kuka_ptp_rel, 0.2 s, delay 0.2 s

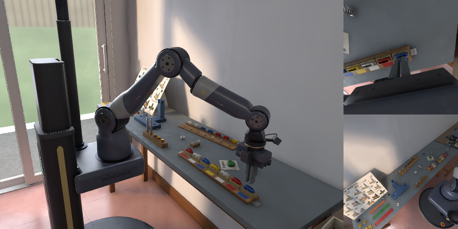R joints 58 53 60 0 68 -58, 366 -483 72, 0 0 -100, 1 -100 0, 6. Torso joints 413. Base. Camera -295 -988 570, 52 79 -32, 84 -54 2

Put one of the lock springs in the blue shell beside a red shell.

PTP_REL {A1 -0.08, A2 0.49, A3 0.22, A4 0.00, A5 -0.71, A6 0.08}
GRIP(6.7)
